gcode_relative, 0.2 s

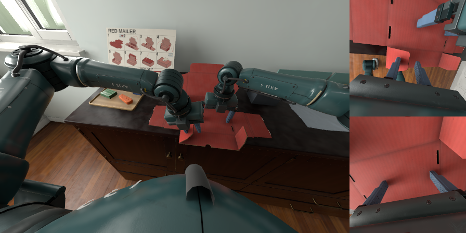R 485 -107 15, 1 0 -100, 2 -100 0, 110. L 377 -12 54, 17 -35 -92, -5 -94 35, 37. Base. Head 9 46. Camera 107 13 392, 69 10 -72, 15 -99 0

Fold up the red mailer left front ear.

T1 G91 G1 X0.0 Y0.0 Z0.0 A0.0 B0.0 C0.0 S110.0
T2 G91 G1 X-3.0 Y14.8 Z4.0 A4.9 B-6.4 C1.3 S30.9
